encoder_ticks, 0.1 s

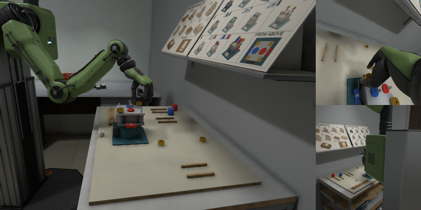R joints 33 11 102 -100 16, 601 -246 966, 0 1 -100, 95 -33 -1, 22, tips 10 20 124, 15 69 125, 6 43 74, -10 40 66. Torso joints 701. Base. Camera 647 -1007 1193, 2 95 -30, 100 0 7
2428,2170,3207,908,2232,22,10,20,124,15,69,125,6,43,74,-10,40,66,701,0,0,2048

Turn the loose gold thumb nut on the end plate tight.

2418,2164,3231,898,2234,16,16,26,124,15,69,125,6,43,74,-10,40,66,701,0,0,2048
